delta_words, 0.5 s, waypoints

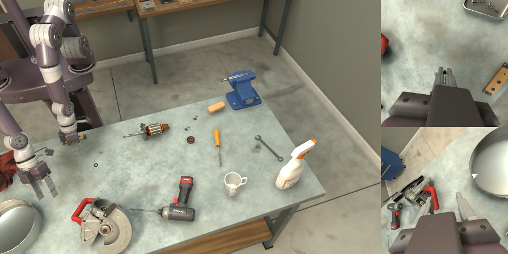R -561 935 437, 27 81 -52, -94 34 4, 56. L -543 1018 678, -2 94 -33, -51 27 82, 8. Base. Camera 2007, -3 78 62, 100 3 0

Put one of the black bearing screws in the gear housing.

R right 0 tipaway 0 L right 126 up 39 near 145 tipnear 20 ccw 3 tipleft 7 close 1 B500500500
